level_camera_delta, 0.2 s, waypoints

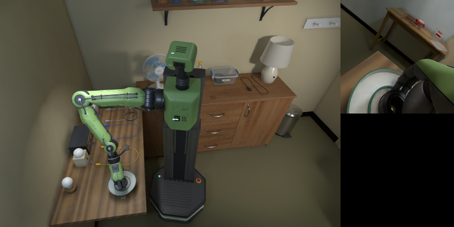R -272 1059 569, 2 100 0, 26 0 -97, 58, tips 13 8 124, 23 82 126, 6 82 125, -10 40 62. Base. Camera 1120, 0 68 73, 100 0 0

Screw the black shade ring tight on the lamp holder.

R500503499499444500502t500499500i500501500m500501500r500500500 B500500500
